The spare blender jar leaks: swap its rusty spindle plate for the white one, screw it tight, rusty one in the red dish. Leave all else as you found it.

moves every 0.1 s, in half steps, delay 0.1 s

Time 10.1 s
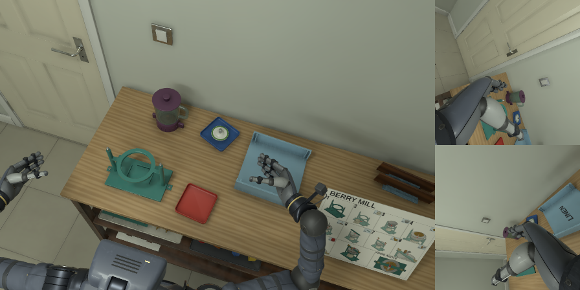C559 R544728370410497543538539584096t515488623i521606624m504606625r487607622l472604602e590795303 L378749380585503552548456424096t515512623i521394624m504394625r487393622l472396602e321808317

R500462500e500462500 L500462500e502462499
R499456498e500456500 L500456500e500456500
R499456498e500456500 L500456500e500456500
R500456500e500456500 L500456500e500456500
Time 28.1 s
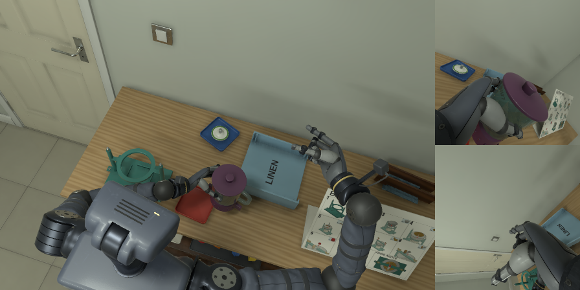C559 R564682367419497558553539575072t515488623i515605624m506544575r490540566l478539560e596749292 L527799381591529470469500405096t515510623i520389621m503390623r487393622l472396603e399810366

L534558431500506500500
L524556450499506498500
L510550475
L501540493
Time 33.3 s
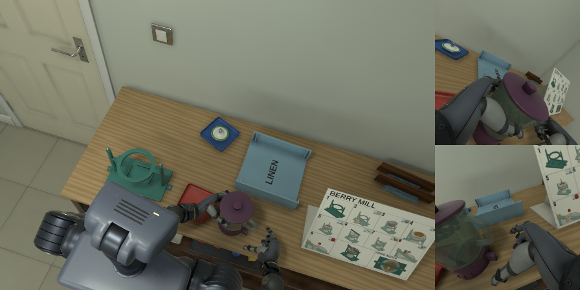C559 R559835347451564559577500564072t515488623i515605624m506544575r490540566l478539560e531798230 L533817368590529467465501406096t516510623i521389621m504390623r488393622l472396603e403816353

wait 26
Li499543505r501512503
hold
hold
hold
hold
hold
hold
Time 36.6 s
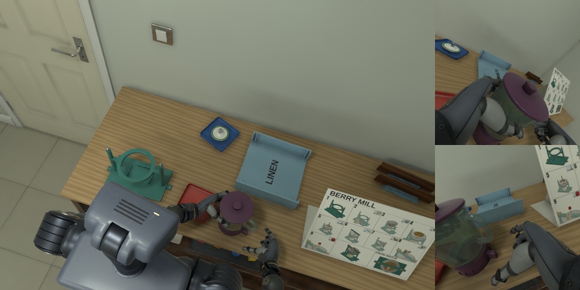C559 R559835347451564559577500564072t515488623i515605624m506544575r490540566l478539560e531797230 L533817368590529467465500406096t516510623i521389621m504390623r488393622l472396603e403816353

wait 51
Le498492521
Le496482545
Le497474555
Le500470556
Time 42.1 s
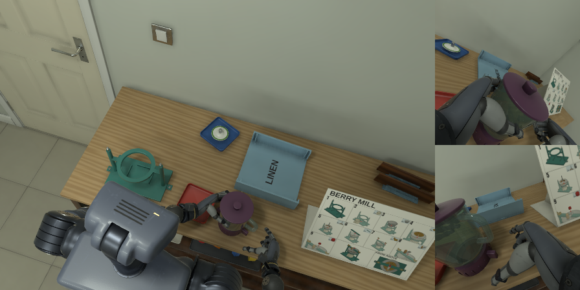C559 R559835347451564559577500564072t515488623i515605624m506544575r490540566l478539560e531798230 L533817368590529467465500406096t516510623i521389621m504390623r488393622l472396603e402813361

Le502466557
Le505462558
Le509460556
Le513456556
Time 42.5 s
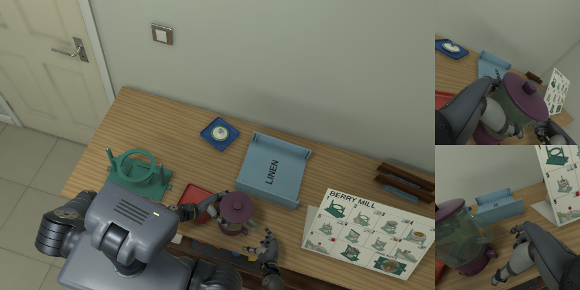C559 R559835347451564559577500564072t515488623i515605624m506544575r490540566l478539560e531798230 L533817368590529467465501406096t516510623i521389621m504390623r488393622l472396603e403805374

Le514458549
hold
hold
hold
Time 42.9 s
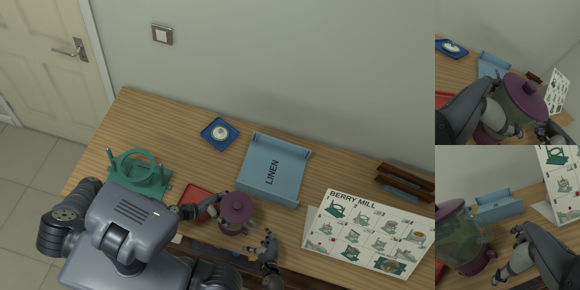C559 R559835347451564559577500564072t515488623i515605624m506544575r490540566l478539560e531798230 L533817368590529467465501406096t516510623i521389621m504390623r488393622l472396603e405799380

hold
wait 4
R494510510500498500500t500505502i500489502
R486518521499494498500t500512502i500483502
R483524529499492498500i500485501
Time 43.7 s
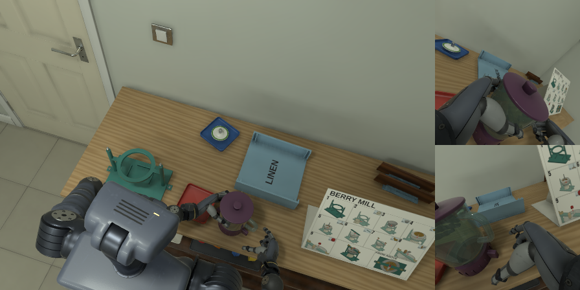C559 R558837349450564558576500565061t515493624i515595626m506544575r490540566l478539560e532799232 L533817368590529467465501406096t516510623i521389621m504390623r488393622l472396603e405799380

R480526531499490498500t500512500i500489500
R480524526t500509500i500489500
R481520521500498500500t500509499i500489500
R481516516t500510500i500489500
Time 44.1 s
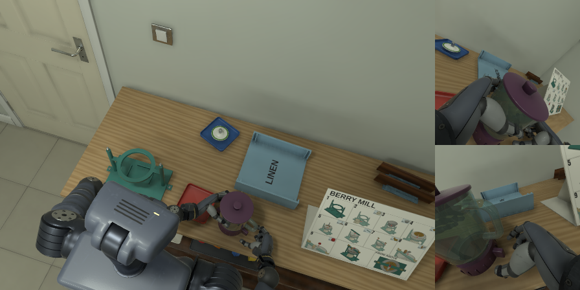C559 R553842355448565555572500569040t515507625i515580626m506544575r490540566l478539560e532803237 L533817368590529467465501406096t516510623i521389621m504390623r488393622l472396603e405799380

R484514513t500510500i500489500
R490508507t500510500i500494500
Rt500509500i500495500
Rt500509500
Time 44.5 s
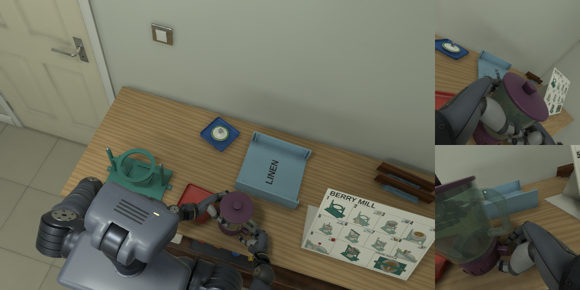C559 R551844356448565555572500569023t515519625i515570626m506544574r490540566l478539560e530805238 L533817368590529467465501406096t516510623i521389621m504390623r488393622l472396603e405799380

Rt500510498i501485497m500500498r500501499l500500499
Rt500502500i500496500m500499500r500501500l501500500
Rt500504500i500498500m500500501
Rm500500501
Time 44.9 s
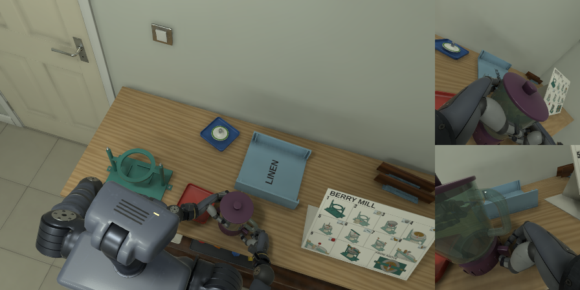C559 R551844356448565555573500569013t515526624i516563625m506543574r490541566l479539559e530805238 L533817368590529467465501406096t516510623i521389621m504390623r488393622l472396603e405799380

Rt500504500
Rt501517495i502483494m500500498r500500499l500500499
Rt500503500i500497500m500500499r500499500l499500500
Rt500498501i500500502m500500501
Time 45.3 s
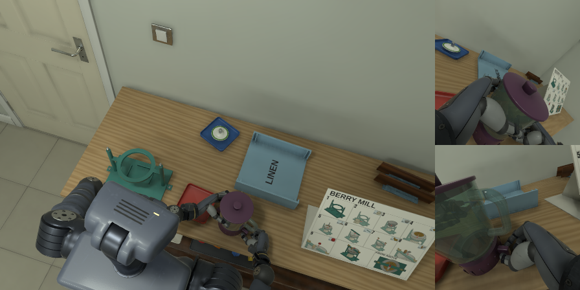C559 R551844356448565555572500569002t515533623i516557623m506543573r490540566l479539559e530805238 L533817368590529467465501406096t516510623i521389621m504390623r488393622l472396603e405799380

Rt501509497i501495498m500500501
Rt504534485i506470484m500500497r500500498l501501498
Rt508550469i511456467r500500497
Rt508550466i511456465r500500497l501501497
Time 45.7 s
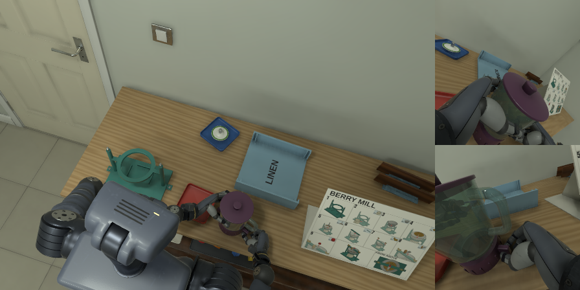C559 R551844356448565555572500569000t515535623i516555623m506544572r490540564l479540558e530805238 L534817368590529467465501406096t516510623i521389621m505390623r488393622l472396603e405799380

Rm500500497r500500497
Rt508547467i511455464m500500497r500500497l501500498
Rt508545468i512453463m500500497r500500497l500500498 L497502499
Rm500500497r500500497l500500498
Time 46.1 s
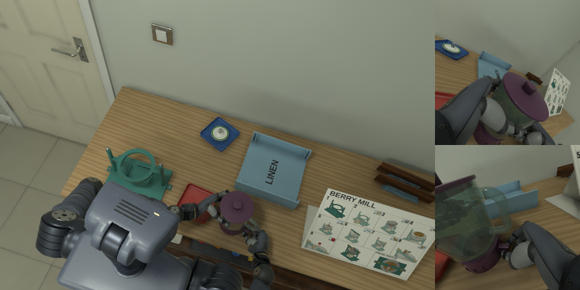C559 R551844356448565556573500569000t515539622i516558624m506544568r490540560l479540555e530805238 L534817368590529468466501406096t516509623i522389621m505390623r488393622l472396603e405799380

L496502497498500501500
Rt508544469i512452462m500500497r500501497l500501498 L495502496498494501500e499514485
L496500493498486501500t499448496i499543505r499513503e499534462
Rm500500497l500501498 L498500492500478500500e503548440
L498500492500472500500e510552427
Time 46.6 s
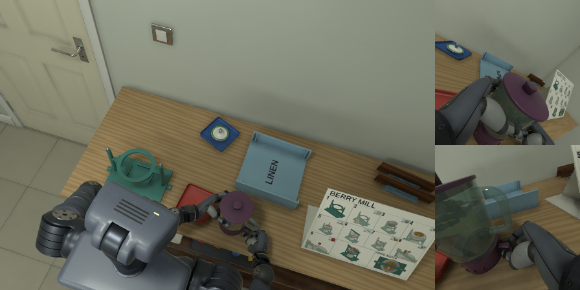C559 R551844357448565555572500569000t514540622i516560624m506544565r490540557l478541552e530805238 L534817368592529474473500404096t515510623i522389621m505390623r488393622l472396603e405806372

Rt509541471i513450460m500501498r499501499l500501499 L498500492499468498500e516546431
Rt509539473i513448459 L499500494499466498500
L498500496502466499500
Rt509536474r500502499 L500500496502466499500
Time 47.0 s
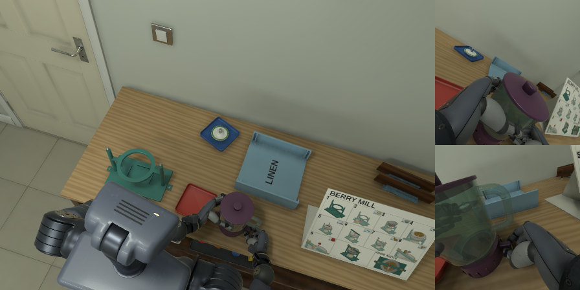C559 R551844357448565556573499569000t513545620i516564624m506545562r490541556l478542551e530805239 L534817366596529495495500400096t516510623i521389621m504391624r487394622l472396603e410814359

L502500495502466499500e537520445
L502500495502466499500
L501500497502472499500
L502500499500478500500
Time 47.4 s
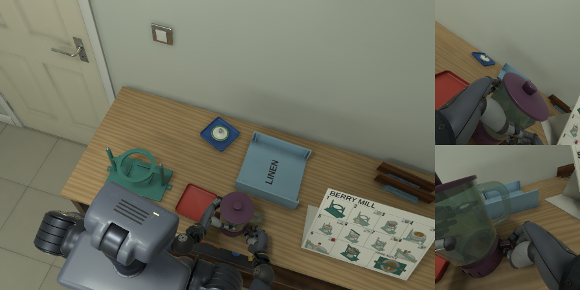C559 R551844357448565556572499569000t513545620i516564624m506545562r490543556l478542551e530805239 L534817365594529517517500402096t516510623i521389621m504391624r487394622l472396603e417818348

L501500502500486500500
Rt510536475
hold
hold
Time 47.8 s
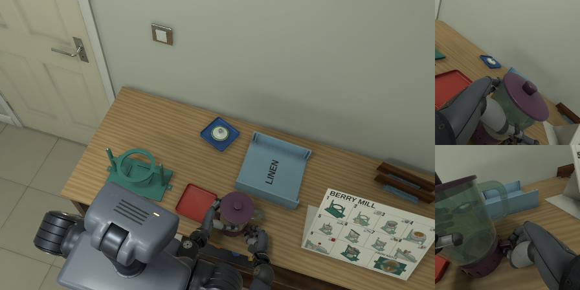C559 R551844357448565556572499569000t514544620i516564624m506545562r490543556l478542551e530805239 L534817365593529523525499403096t516510623i521389621m504391624r487394622l472396603e419818345

L502502504t498473503i500521505m500511502r501506501
Lt499500500i500500501m500500501r500500501
Lt500501500i500499499m500499499r500498499l500499499
Lt500501500i500498498m500497498r500497498l500497498
Lt500501500i500496497m500496497r500496497l500496497
Lt500503499i499492494m500492495r500492495l500493496
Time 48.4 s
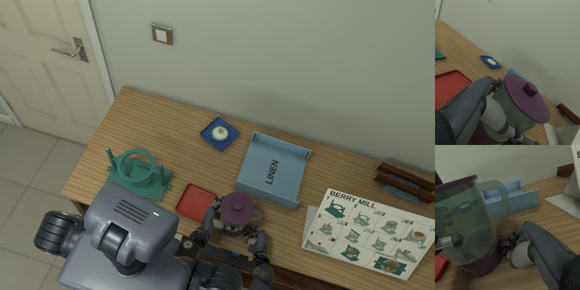C559 R551844356448565555572500569000t513544620i516564624m506545562r490543556l478542551e530805238 L534817366593529524525500403096t516517621i522387621m504389622r488392621l472396603e419818345

Lt500512492i499483484m500485489r500489492l499486489
Rt511535476i514446459 L500500500t500522482i499481481m500484488r500481486l498483485
Lt498518483i500488487m500489491
Lt498508491i500498498r500490492l498493492
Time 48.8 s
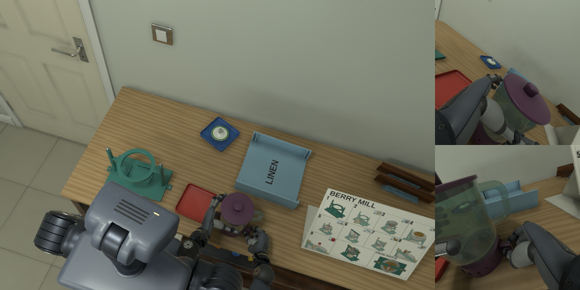C559 R551844356448565555573500569000t513544621i516564624m506545562r490543556l478542551e530805238 L534817366593529524525500403096t516535610i521369606m504372611r488375609l471380590e419818345

Lt499500499r500497497l499496495
hold
L492496497504504503500
L481486494511508508500
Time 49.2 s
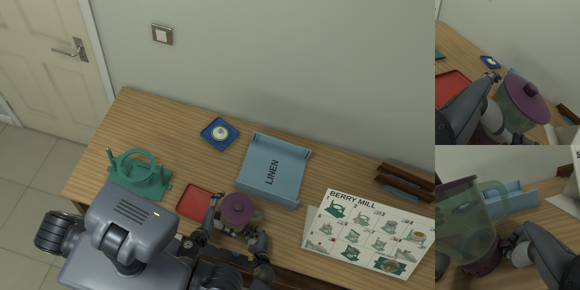C559 R551844356448565555572500569000t514544621i516564624m506545562r490543556l478542551e530805238 L534817366593529524525500403096t515537606i521370607m504370608r487369604l469375584e418818346

L469476491517514511500e466494533
L461470489523520513500e454488546
L461466491524522517500e456484550
L471460497525522518500
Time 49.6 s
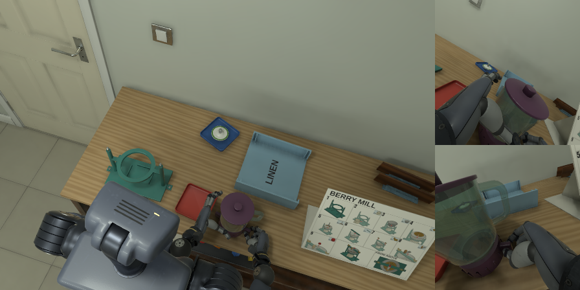C559 R551844356448565555572500569000t514544621i516564624m506545562r490543556l478542551e530805238 L527812364592535517513516402096t515537606i521370607m504370608r487369604l469375583e410816354

L484458504525524518500
L495456512524524517500
L501454515524522517500
L505452518524522517500e502456569
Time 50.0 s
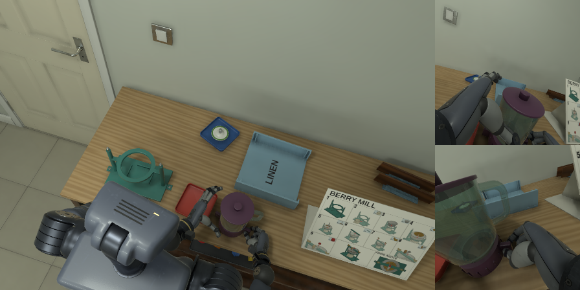C559 R551844356448565555572499569000t514544621i515564624m506545562r490543556l478542551e530805238 L524803364589545509492534406096t515537606i521370607m504370608r487369604l469375583e406810366

L506452517525522518500e505448571
L510454515525522518500e508446568
L516458510524522517500e516444562
L525462505524522517500
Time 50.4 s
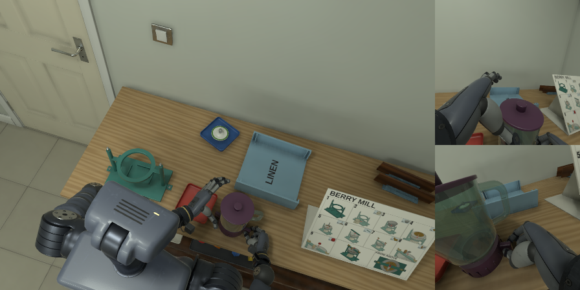C559 R551844356448565555572500569000t514544621i516563624m506545562r490543556l478542551e530805238 L526794368583555504472549417096t515537606i521370607m504370608r487369604l469375583e409798381

L538466499525524518500
L546472494525524518500
L557476489524522517500e559440537
L566480484524522517500e571438529
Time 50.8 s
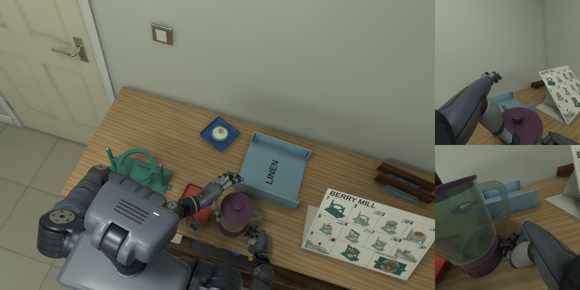C559 R551844356448565555572500569000t514544621i516563624m506545562r490543556l478542551e530805238 L534788367575566502451557434096t515537606i521370607m504370608r487369604l469375583e419785391

L573484480524522517500e576436521
Rt512535477i515446458 L578488478524522517500e579434513
L580488477524522517500e580432506
L578488476525522518500e579430500
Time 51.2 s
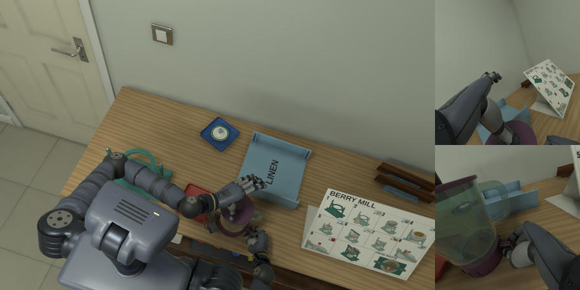C559 R551844356448565555572500569000t514544621i515563624m506545562r490543556l478542551e530805238 L550785363567574503434560455096t515537606i521370607m504370608r487369604l469375583e436771394

L577492474525522518500e577430492
L578498476524522517500
L569518480521520514500e561476471
L557546489517516511500e544524464
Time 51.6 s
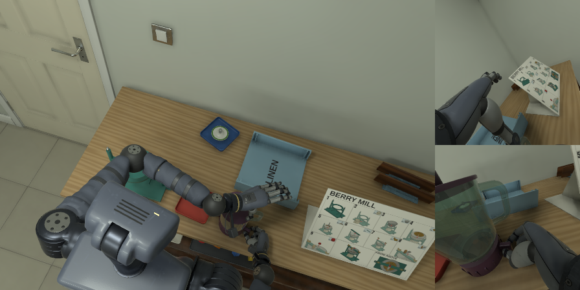C559 R551844356448565555572500569000t514543621i515563624m506545562r490543556l478542551e530805238 L567784358557582507421557478096t515537606i521370607m504370608r487369604l469375583e452759390

L540570500510510506500e525552465
L524580508e507574465
L515574521500498500500e497572468
L515554537499496503500e501538479
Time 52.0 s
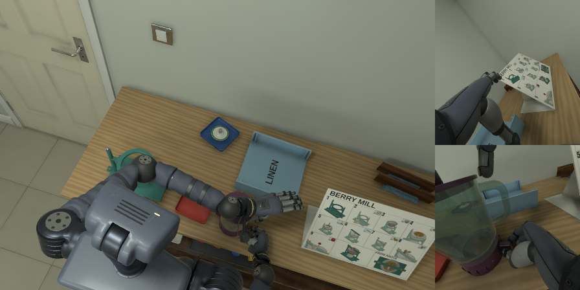C559 R551844356448565555572500569000t514543621i515563624m506545562r490543556l478542551e530805238 L575799358553584509417554486096t515537606i521370607m504370608r487369604l469375583e455772383

L516530553500494504500e506502495
L514514567498490505500e508484503
L506506578498488505500
L493502582499488503500
